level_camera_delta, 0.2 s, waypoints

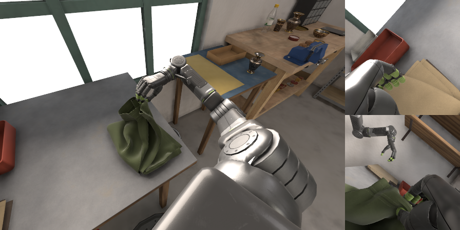R -91 423 446, -45 78 -43, -56 -63 -54, 0, tips 16 48 120, 16 63 126, 3 61 125, -13 56 122, -28 57 109. L -492 404 -58, 0 100 0, 31 0 -95, 62, tips 15 -9 125, 21 -85 126, 4 -86 125, -12 -86 122, -28 -88 109. Base. Head -48 45. Camera 556, 4 74 67, 100 -6 0

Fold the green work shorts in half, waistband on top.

R488483489503500497500t504527484i503476490m501489495r500500500l500501500 L500500500500500500501t500501500i501500500m500500500r500499500l500499500 B500500500
